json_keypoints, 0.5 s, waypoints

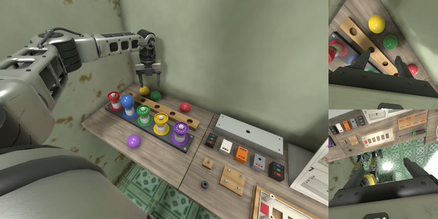R 265 -305 1211, 0 0 -100, 0 -100 0, 110. L 531 404 931, 3 3 -100, 62 -79 0, 70. Base. Head 33 46. Camera 108 44 1317, 58 38 -72, 55 -84 0
{"right": {"points": [264.7, -305.2, 1331.4, 264.9, -240.2, 1211.4, 264.8, -370.2, 1211.4]}, "left": {"points": [527.6, 401.2, 1051.3, 559.4, 368.9, 931.3, 503.5, 439.9, 931.4]}, "base": [0.0, 0.0, 0.000], "head": [0.578, 0.798]}

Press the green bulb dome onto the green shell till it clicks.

{"right": {"points": [264.7, -305.2, 1331.3, 264.8, -240.2, 1211.3, 264.8, -370.2, 1211.3]}, "left": {"points": [557.3, 396.6, 1009.5, 586.3, 361.3, 889.7, 541.3, 439.6, 889.8]}, "head": [0.577, 0.798]}
